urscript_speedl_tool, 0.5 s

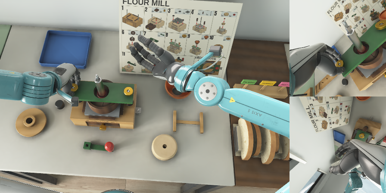R -5 545 396, -75 -37 55, -27 93 25, 47, tips 15 16 125, 24 77 126, 7 77 126. L -221 749 375, 0 100 0, -14 0 -99, 23, tips 16 -27 124, 24 -64 125, 7 -65 125. Base. Camera 918, 1 91 42, 100 -2 0

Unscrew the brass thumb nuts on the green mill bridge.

speedl(in_tool([0.109, 0.067, -0.074, 0.10, 1.79, 1.80]), a=5) # right
rq_move(130) # right
set_thumb([0.000, 0.000, 0.000]) # right
set_index([0.000, 0.000, 0.000]) # right
set_middle([0.000, 0.000, 0.000]) # right
speedl(in_tool([0.000, 0.000, 0.000, 0.00, 0.00, 0.00]), a=5) # left
rq_move(236) # left
set_thumb([0.002, -0.013, -0.003]) # left
set_index([0.000, 0.004, -0.002]) # left
set_middle([-0.002, 0.004, -0.001]) # left
set_base([0.000, 0.000, 0.000])
